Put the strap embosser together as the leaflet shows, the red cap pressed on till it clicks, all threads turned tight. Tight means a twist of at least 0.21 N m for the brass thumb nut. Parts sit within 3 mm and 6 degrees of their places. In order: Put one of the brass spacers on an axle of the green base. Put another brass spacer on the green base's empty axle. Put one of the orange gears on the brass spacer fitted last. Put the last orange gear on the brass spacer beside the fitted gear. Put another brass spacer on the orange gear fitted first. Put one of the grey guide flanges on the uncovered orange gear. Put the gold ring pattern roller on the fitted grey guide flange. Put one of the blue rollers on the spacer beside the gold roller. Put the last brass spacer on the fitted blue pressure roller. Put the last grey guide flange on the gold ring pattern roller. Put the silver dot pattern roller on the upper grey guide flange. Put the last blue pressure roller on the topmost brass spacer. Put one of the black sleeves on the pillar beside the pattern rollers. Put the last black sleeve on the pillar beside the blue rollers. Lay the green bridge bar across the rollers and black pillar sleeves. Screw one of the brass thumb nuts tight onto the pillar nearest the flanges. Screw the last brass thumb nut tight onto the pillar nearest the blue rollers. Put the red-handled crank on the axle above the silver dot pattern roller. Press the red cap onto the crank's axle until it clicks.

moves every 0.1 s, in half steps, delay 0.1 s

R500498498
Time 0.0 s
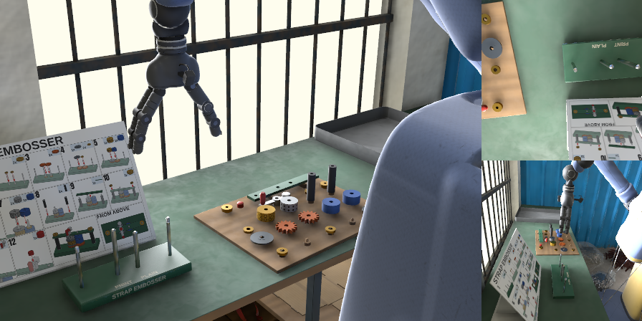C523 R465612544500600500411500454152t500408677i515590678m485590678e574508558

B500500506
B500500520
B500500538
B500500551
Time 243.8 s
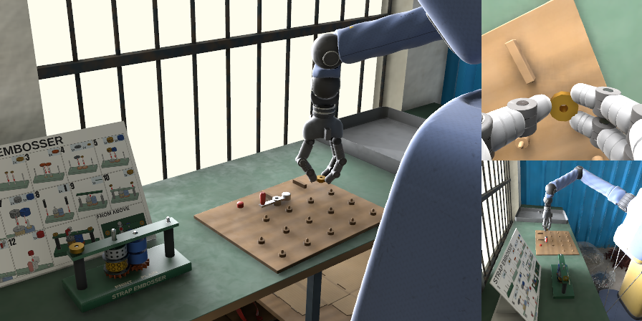C523 R549674625500600500596500527018t500478676i515518678m485519678e651552609

R410470414500464500500e417470502
R412472412500464500500e414472499
R413472412500464500500t500506498i500496499e414472495
R414470414498464500500i500497499e413476493
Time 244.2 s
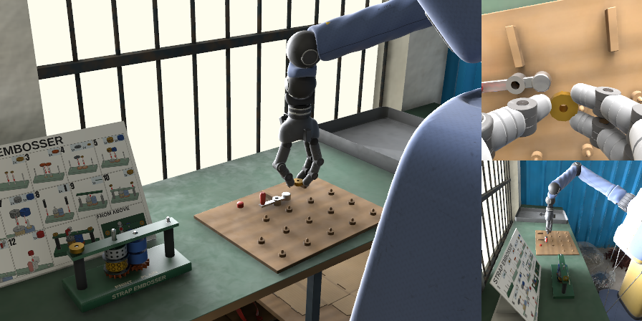C523 R531669607500600501586499551018t500478677i515518678m485519678e632545609

R412470414498462500500i500496499m500494498e411476491
R412472412498462500500i500497499e408476488
R410472412498464502500t500505498m500495498e407476482
R410472412498464502500e407478478
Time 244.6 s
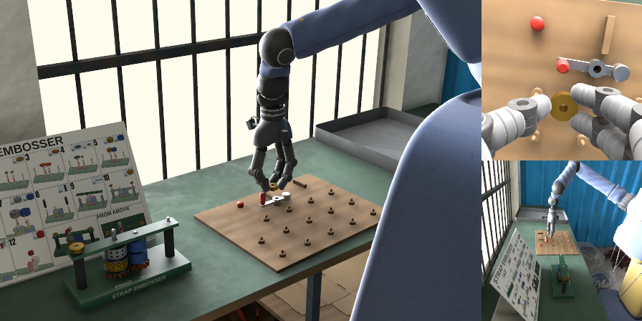C523 R514664591500600500571499570018t500478677i515518678m485519678e612538605

R414472414500464500500t500506498m500494498e406480474
R412472412500464500500t500505498e405480470
R412474414498464500500e407482466
R412472414498464502500e408480461
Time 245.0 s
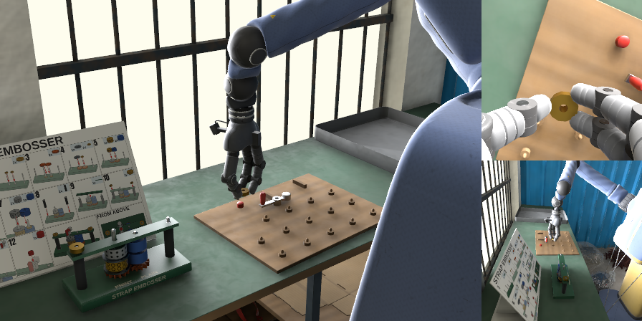C523 R495658573501600500550499587018t500478676i515518678m485519678e591533598

R414472414498464502500
R412470414500462502500
R412472414500462500500
R414474416500466500500
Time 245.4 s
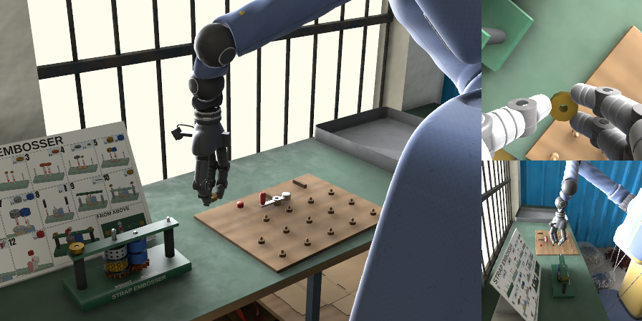C523 R477653555500600500524499597018t500478676i515518678m485519678e570528587

R424476424498470502500e426486448
R443480441498476502500i500496499
R460484458500482502500t500507498
R480492479t500506499
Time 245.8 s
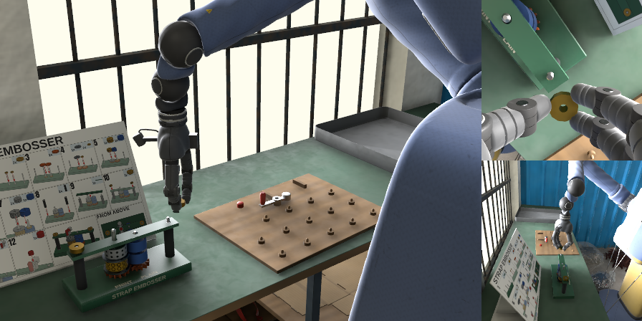C523 R462649541500600500504500600018t500478676i515518678m485519678e558525577

Rt500505499i500497499m500495499
hold
Rt500505498
R499498496
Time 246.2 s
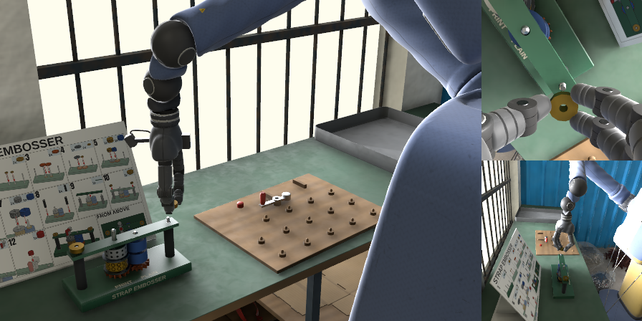C523 R460648540500600500502500600018t500478677i515518678m485519678e557525577

hold
hold
R501498496
hold
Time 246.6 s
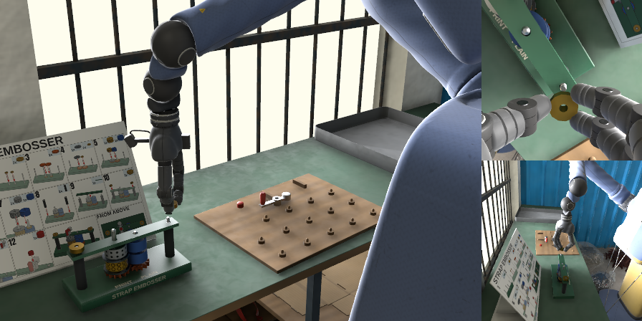C523 R460648539500600500502500600018t500478677i515518678m485519678e557525577

hold
hold
R497504496500488500500
R495510497500476500500
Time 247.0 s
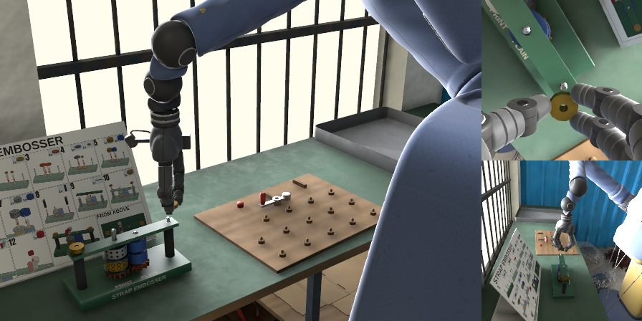C523 R460649539500600500499500600018t500478677i515518678m485519678e557525577

R493510497500472500500
R493510497500472500500
R493510497500472500500
R496512499500474500500t500507498i500496499m500493498
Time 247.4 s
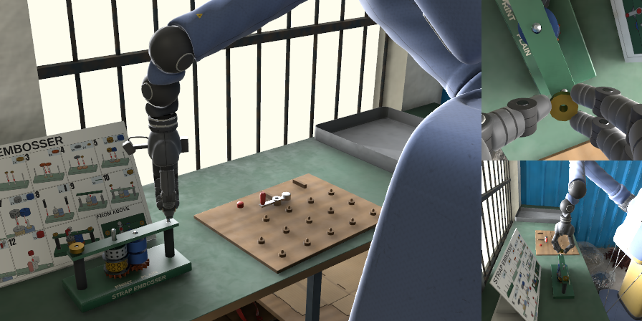C523 R459652539500600500478500598018t500478677i515518678m485519678e555525575

R496512499500480500500i500495498m500493497
R497514496500488500500
R499516496500494502500t500506498i500496499m500494498
R500514498t500505498i500498499m500495498
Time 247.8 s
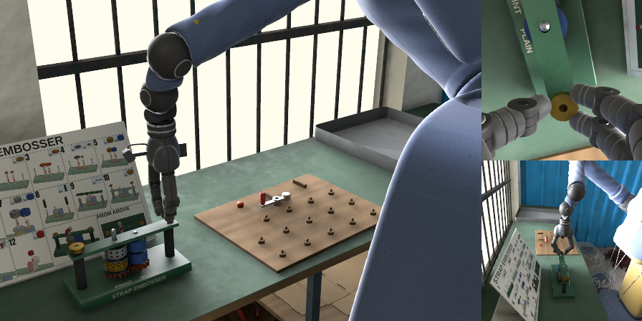C523 R458655539500600500468500595018t500478677i515518677m485519678e554526575

R500506498
Ri500497499
Rt500506498
R500502498t500507498i500496499m500494499
R500502498500504500500
R500502498500528500500
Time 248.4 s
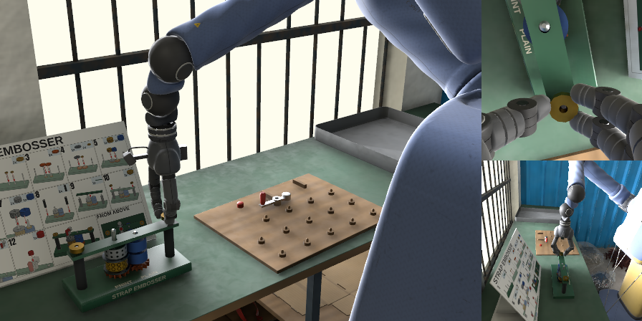C523 R458656539499600500468500595018t500478676i515518677m485519678e554527576

R500502498500556498500i500496499m500493498
R499502496500580498500
R499502496502596500500e495534519
R499500496502604500500
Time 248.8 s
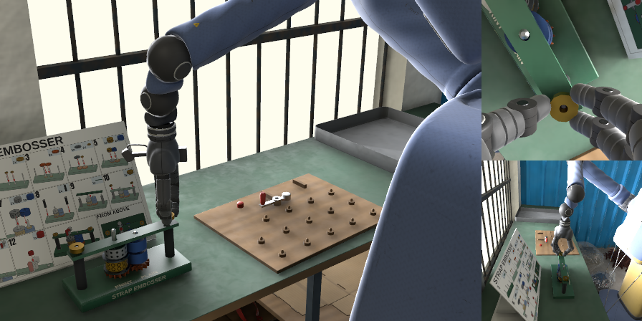C523 R458656539500600500512500599017t500478676i515518677m485519678e553532579

R499502496500604500500
R500502498500604500500
R500502498500604498500e495534515
R500502498500604498500
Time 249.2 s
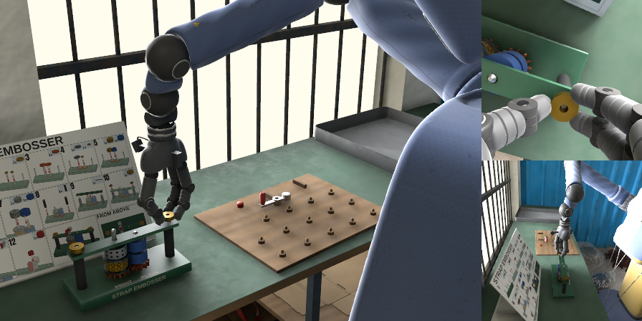C523 R458656540500600500583501556017t500479676i515518677m485519678e553539583

R499502496502602500500
R500502498502602500500
R499502496500600500500
R499502496500600500500e496532513
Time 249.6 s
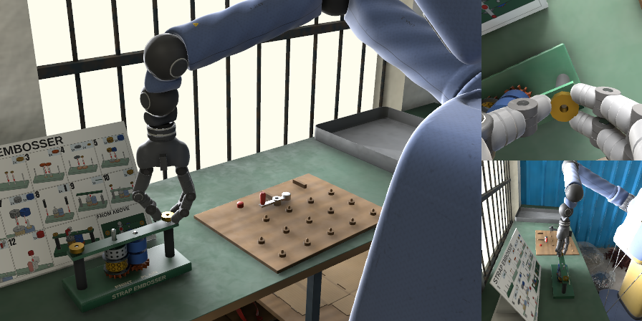C523 R458656540499600500599501487017t500479676i515518678m485519678e553546587

R500502498500600498500
R499502496500602498500
R499502496500598500500
R499502496502594500500e498510502
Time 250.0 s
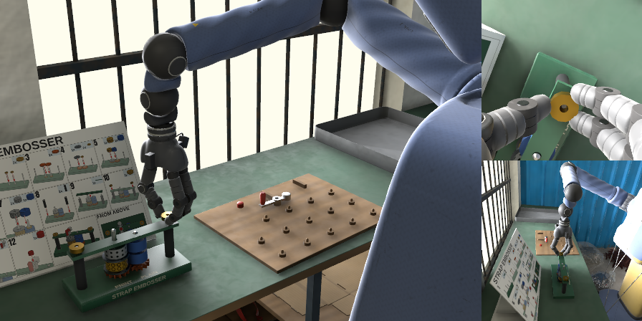C523 R458656540500600500572500430017t500479676i515518678m485519678e553552589

R501502496502594498500e499488494
R499500496500596498500
R500500498500598500500e499518508
R502502498500598500500e501508504
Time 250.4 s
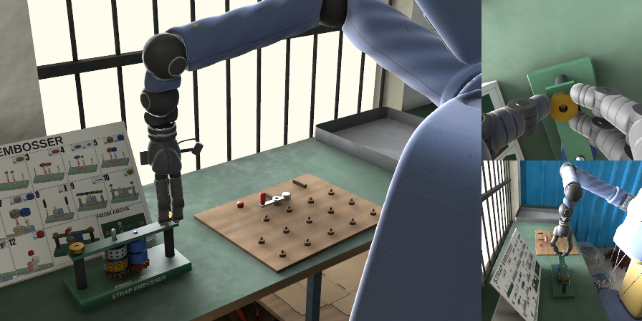C523 R459656540500600500511500401017t500478676i515517677m485518678e553551589

R501502496500596500500e501490496
R499500496500594500500
R499500496502592500500e497518507
R500502498500592500500e498498498
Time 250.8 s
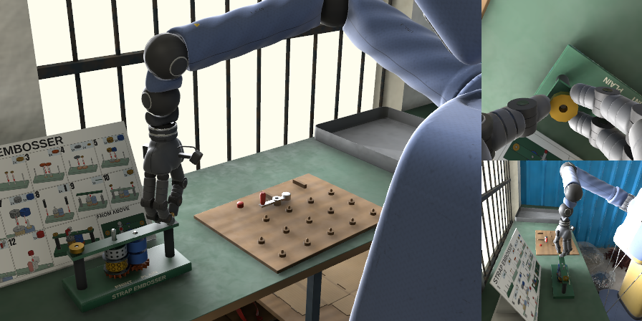C523 R459656540500600500439500421017t500478676i515517677m485518678e553551589

R501502496500594500500e499488494
R501500496500596500500
R499500496500598500500e497522507
R499500496500596500500e498500498
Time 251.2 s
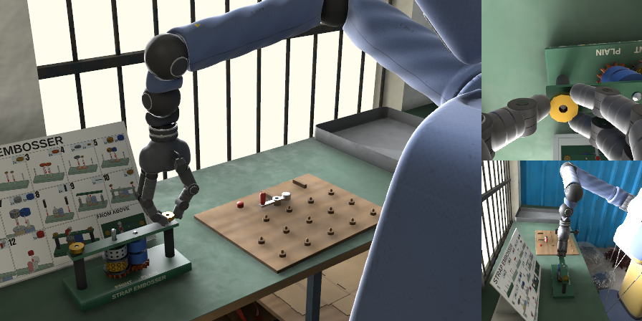C523 R459656540499600500402499478017t500478677i515517677m485518678e554551589

R501500496500594498500e497490494
R501500496500596498500
R499500496500598500500e495524507
R499500496502572500500
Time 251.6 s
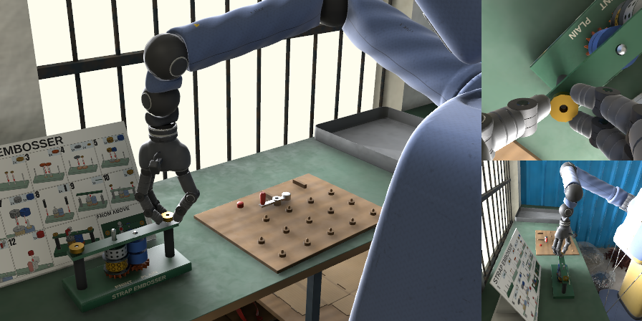C523 R459656540500600500411500546017t500478677i515517677m485518678e553551589

R501500496502534500500
R499500496500510500500
hold
Rm500494498
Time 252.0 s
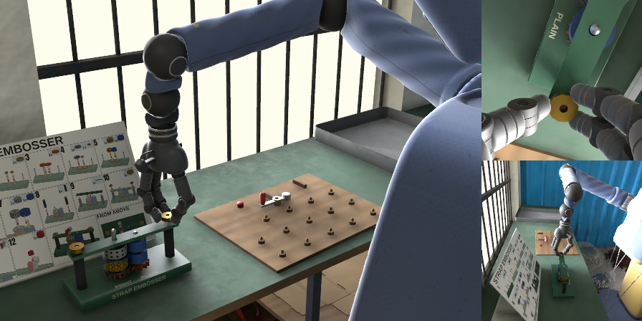C523 R459656540500600500420500560017t500478677i515518677m485518678e553552589

R501500496500498500500t500503499i500498499m500497499e497496496
R500500498500496500500t500499500i500501500m500501500e499488494
R500498498500482500500t500498500i500502500m500502500e500472488
R502498498500462500500t500497500i500503500m500503500
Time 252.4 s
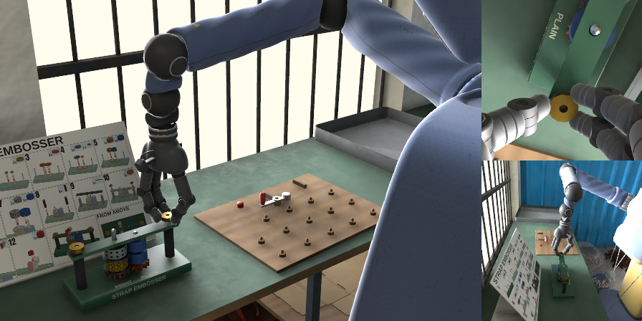C523 R459657540500600500418500557019t500477677i515518677m485519678e553549588

R500496498500438500500t500496500i500504500m500504500
R500496500500416500500t500496500i500505500m500506500
R500496500500402500500t500498500i500505501
R502498498500400500500
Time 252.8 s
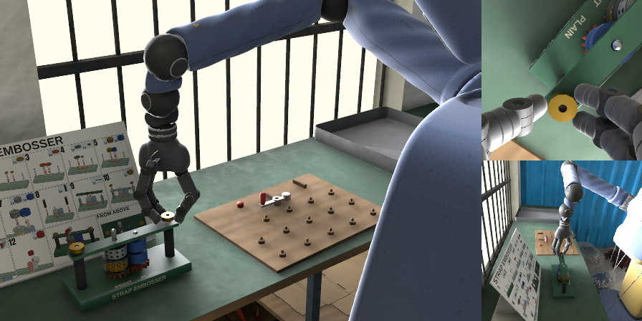C523 R459656540500600500400500501030t500472677i515524678m485525678e553545586

R500498498500398500500m500501500e502474487
R498498498500398500500i500501500
R500496500500400500500e502472486
R500498498500400500500
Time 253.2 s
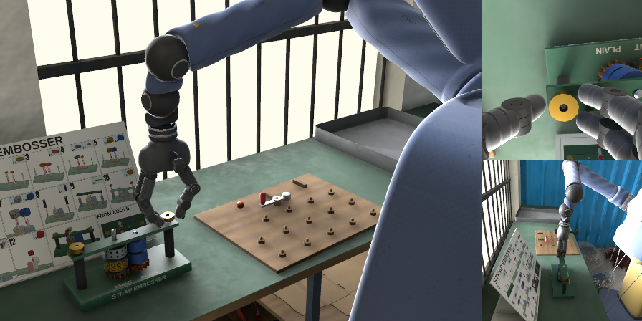C523 R459656540500600500420500440031t500472677i515526678m485526678e554538583

R498498498500400502500e499472484
R498498498500400500500
R498496498498398500500e499470480
R498498498498398500500
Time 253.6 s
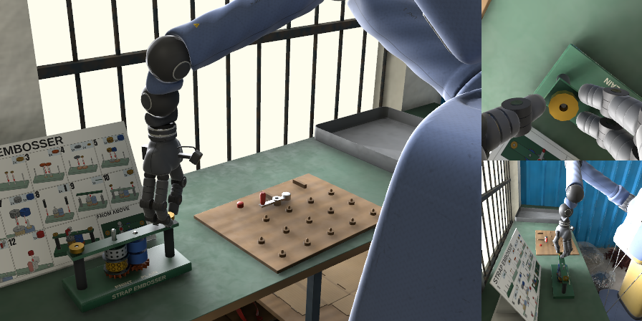C523 R458657540500600500481500402031t500472677i515526678m485526678e553532579

R500498498500400502500e498468478
R497496496500400502500
R497496496500400500500
R499498496500398500500e495470472
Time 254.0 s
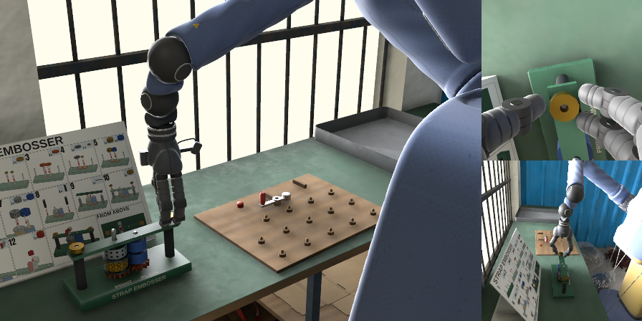C523 R458656540500600500560500420031t500472677i515526678m485526678e553525574

R499498496500398500500
R499496496500398502500e494468468
R499498494498396500500
R499498494498396500500e494468467
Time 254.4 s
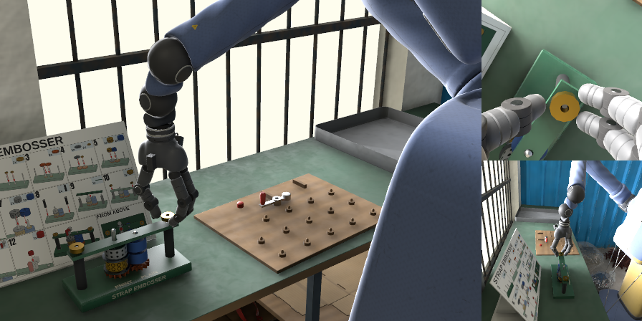C523 R458656540500600500599500484031t500472677i515526678m485526678e552517567

R499498496500394502500
R501496496500394502500
R503496495500394500500e493470463
R501498496500394500500
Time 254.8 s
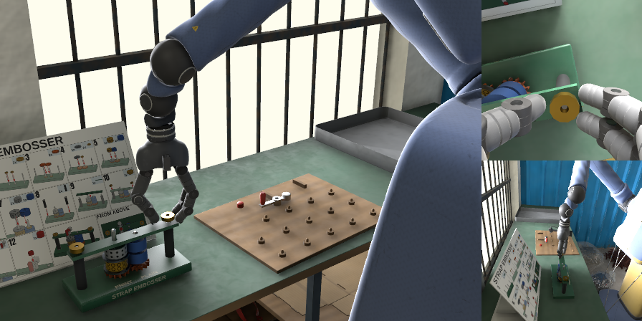C523 R458656539500600500581500558031t500472677i515526678m485526678e551509558

R499496496498396500500e491472459
R501498496498396500500
R502496498500394502500
R504498497500394502500e490476453
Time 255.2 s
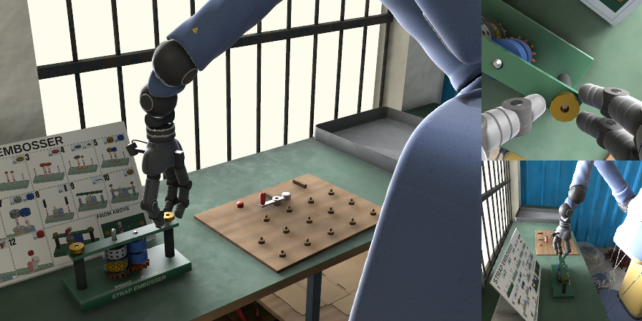C523 R458656539500600500518500598031t500472677i515526678m485526678e549503549

R504498497500394500500
R502498498500412500500
R500498498500450500500
hold
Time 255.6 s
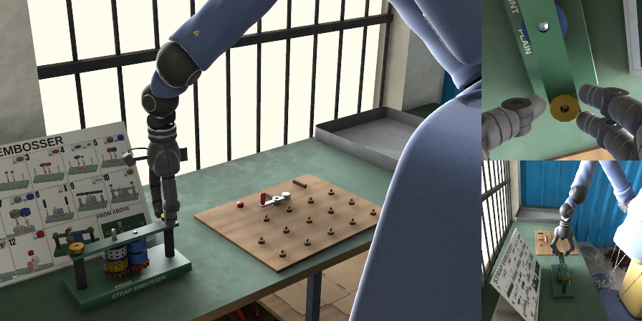C523 R459656539500600500459500591031t500472677i515526678m485526678e548498540

hold
R502496498
R502496498t500505500i500495500m500495500
R500496498500502500500e498510514
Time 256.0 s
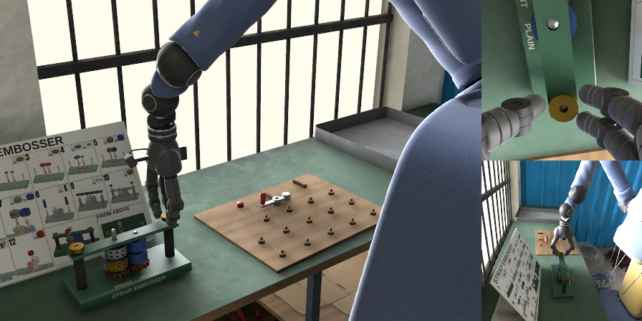C523 R459656539500600500458500591029t500473677i515525678m485526678e548498540

R500498498500506500500t500505500i500495500m500495500e500514522
R500498498500510500500t500505500i500495500m500495500
R500498498500522500500t500501500i500495500m500495500
R499498496500542500500i500495500m500498500
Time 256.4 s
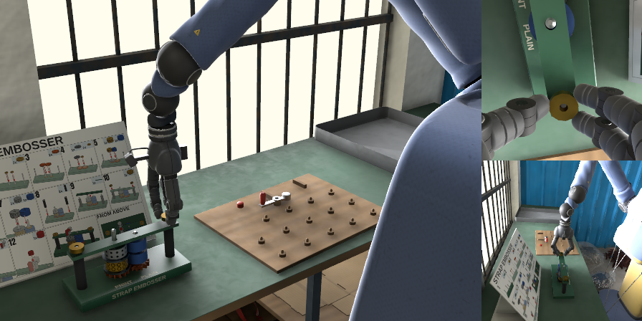C523 R459656539500600500463500593021t500477677i515520678m485521678e549500544

R499498496500566500500t500504498i500498499m500498499
R497498496500588500500t500508497i500498498m500497498
R500498498500602498500t500510497i500496498m500494498e502532544
R500498498502606498500t500509497m500494498
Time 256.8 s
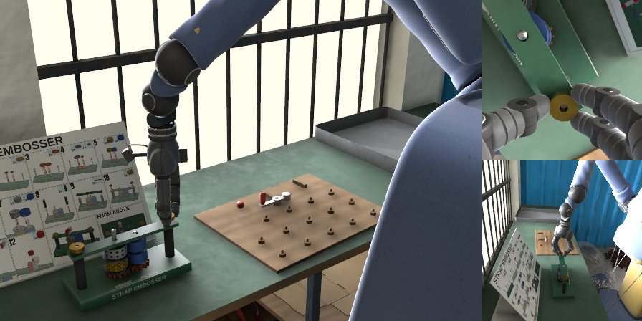C523 R458656539499600500516501599018t500478676i515518678m485520678e550505552

R498498498502608500500
R498498498502608500500i500495498
R500498498500608500500e501540542
R500498500500606500500
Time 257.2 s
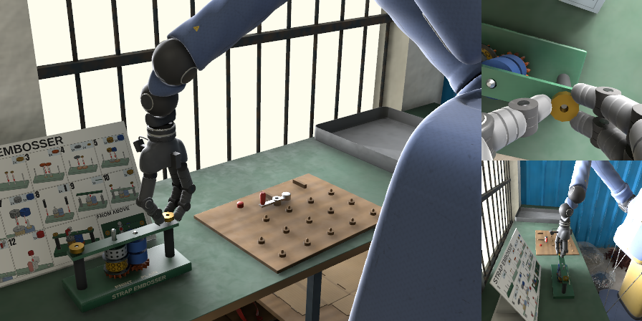C523 R458656540500600500587501550017t500479676i515518678m485520678e552512562

R500498498502604498500
R500498498502604498500e498538533
R500498498502602500500
R502498498500602500500
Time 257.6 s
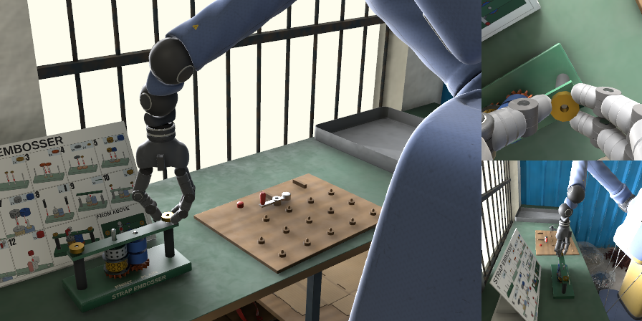C523 R458656540500600500599500485017t500479676i515519678m485520678e553519569

R502498498500604500500e500540533
R500498498500604498500
R500498498502602498500e496536525
R502498498502604498500
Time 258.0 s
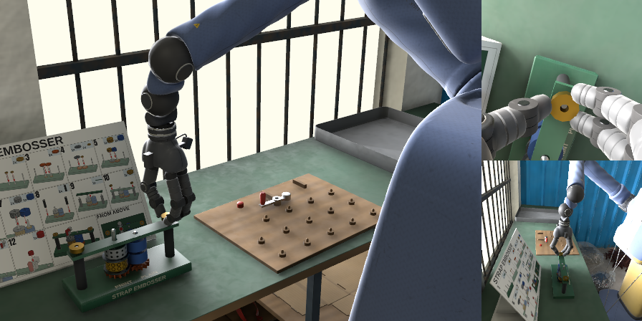C523 R458656541500600500561500421017t500479676i515519678m485520678e554527576

R502498498502602500500e500536522
R502498498500604500500
R501498496500602500500e500536522
R499498496500600500500
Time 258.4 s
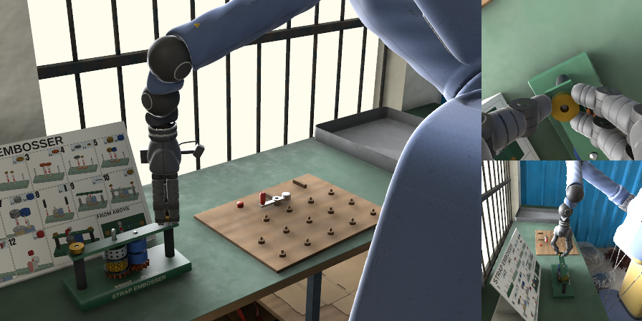C523 R459656541500600500490500400017t500479676i515519678m485520678e554535581

R499498496502600498500
R499498496500598498500e495534515
R499498496500600500500
R499498496502598500500
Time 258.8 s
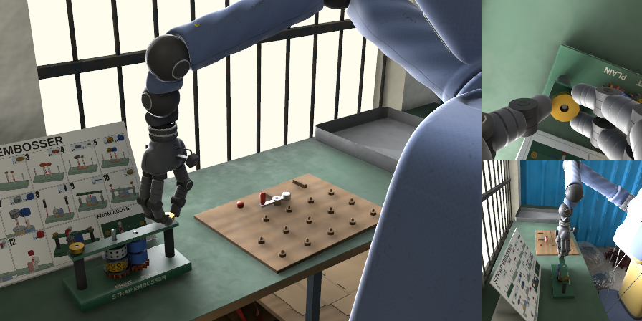C523 R459656540500600500426500433017t500479676i515519678m485519678e554541585

R499498496502598500500e496530511
R499498496500598500500
R499498496500598500500e498528513
R499498496500598498500
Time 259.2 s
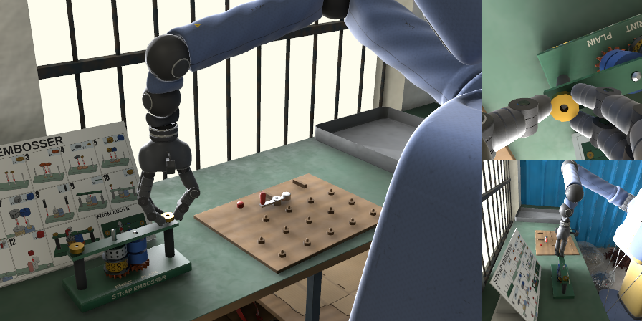C523 R459657540500600500400500507017t500479676i515519678m485519678e554547588

R499498496502574498500
R500498498502536500500
hold
hold
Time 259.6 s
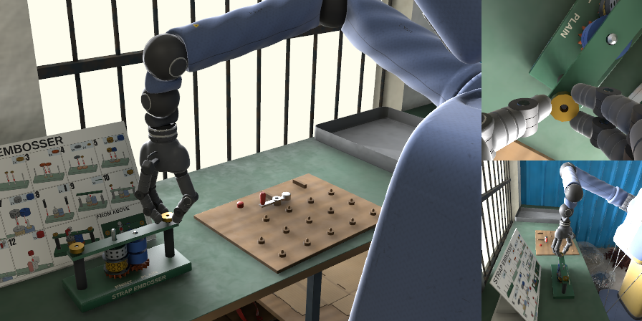C523 R459657540500600500408500540017t500479676i515518678m485519678e553550588

Rt500507498i500496499
R500498498500496500500t500503499i500498499m500497499e501490496
R500498498500492500500t500499500i500501500m500501500e503478491
R500496500500474500500t500498500i500502500m500502500e503478491
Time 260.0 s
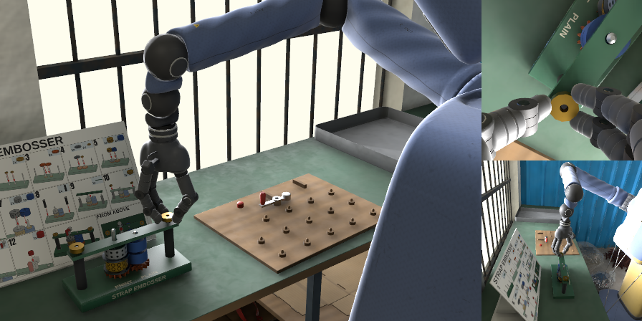C523 R459657540500600500408500539018t500478677i515519678m485519678e553548587

R500496500500452500500t500497500i500503500m500503500
R500498500500428500500t500497500i500504500m500504500
R500498498500408500500t500496500i500505500m500505500e500476490
R500496498500400500500
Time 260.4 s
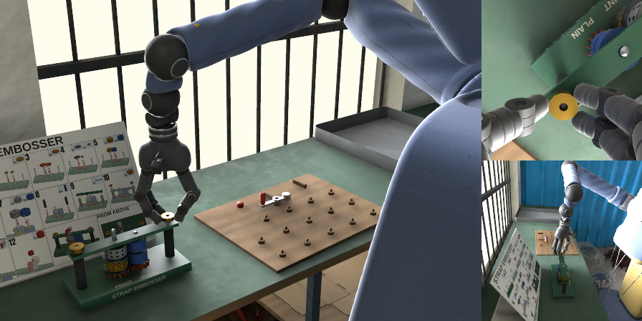C523 R459656540500600500400500490027t500474677i515523678m485524678e554543586

R500496498500398500500e502470486
R500498498498398500500
R498498498498400500500e501472484
R498498498500400502500
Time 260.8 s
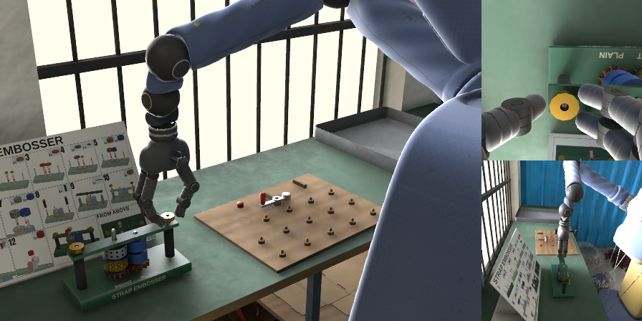C523 R459656540500600500427500431031t500472677i515526678m485526678e554536582

R498496498500398502500
R498498498500398500500e497470480
R498496498500398500500
R498498498500398500500e496468474
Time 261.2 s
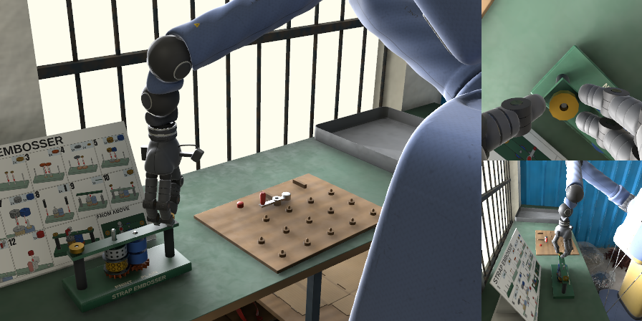C523 R458656541500600500503500400031t500472677i515526678m485526678e553529577

R497498496500400500500
R499498496500400502500e496470474
R499496496500398502500
R499496496500398500500e495468470
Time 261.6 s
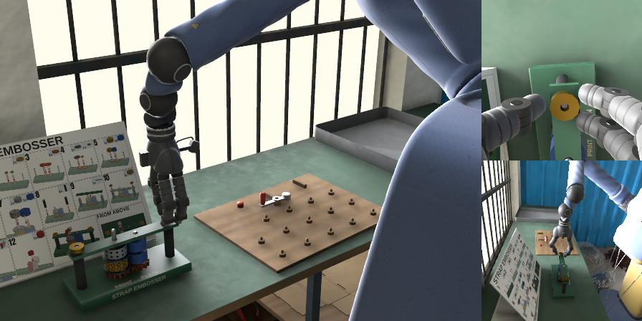C523 R458656541500600500563500422031t500472677i515526678m485526678e553522572

R499498496500398500500
R499498496498396500500e494468468
R499498496498396500500
R499496496500394502500
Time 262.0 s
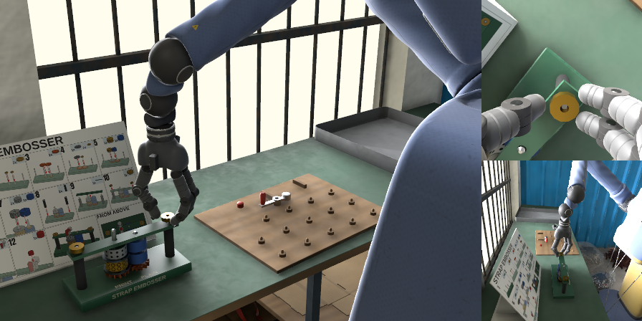C523 R458656540500600500600500497031t500472677i515526678m485526678e552514564

R501498496500394502500e493470463
R501496496500394500500
R501496494500394500500
R501496496498396500500e493472459
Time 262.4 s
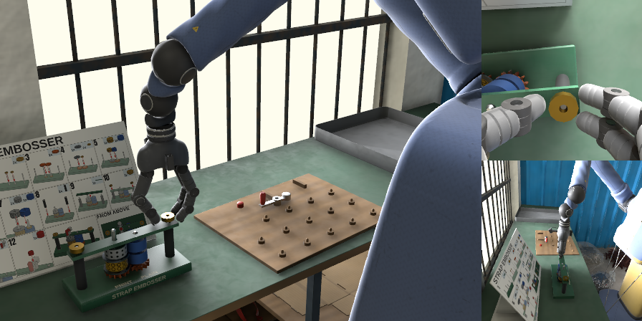C523 R458656540500600500573500568031t500472677i515526678m485526678e550507555

R504498497498394500500
R502498498500394502500
R501498496500394502500
R501498496498394500500e485476452
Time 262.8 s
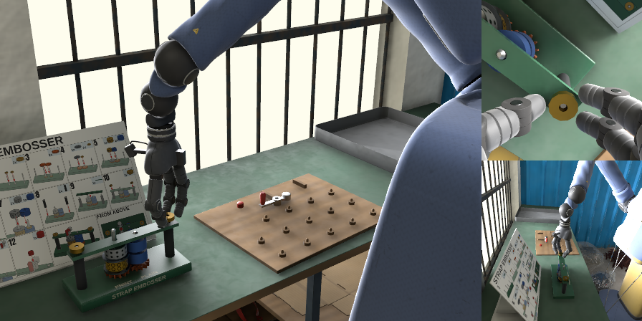C523 R458656539500600500513500599031t500472677i515526678m485526678e549501545

R502496498500402500500
R502496498500438500500
R502498500500476500500
hold
